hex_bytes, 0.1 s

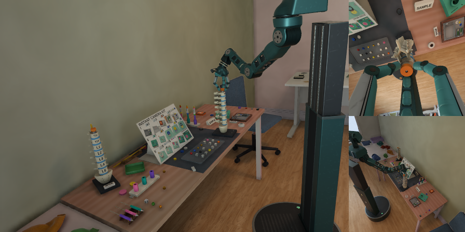R 290 483 1839, 0 100 0, 99 0 16, 34, tips 0 -25 152, 22 13 152, -22 13 152. Base. Camera 841, -4 33 94, 99 12 0

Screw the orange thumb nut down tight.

8017FA7FF7FD80065BC46800800800800800800800800800800800800
